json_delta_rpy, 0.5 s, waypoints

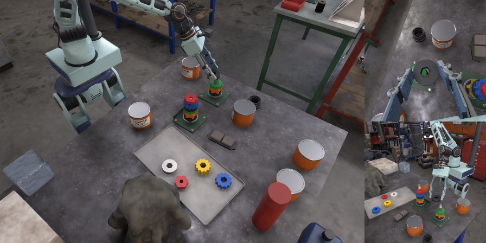R 549 311 173, 46 30 -84, 56 -83 0, 57. Base. Camera 1063 -385 851, -46 46 -76, 71 70 -1

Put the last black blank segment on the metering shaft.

{"arm": {"position": {"x": -4.9, "y": 33.9, "z": -5.1}, "rotation": {"roll": -0.1, "pitch": -0.1, "yaw": 2.9}, "grip": 0.34}, "base": {"forward": -0.2, "left": -0.1, "turn_left": 0.0}}
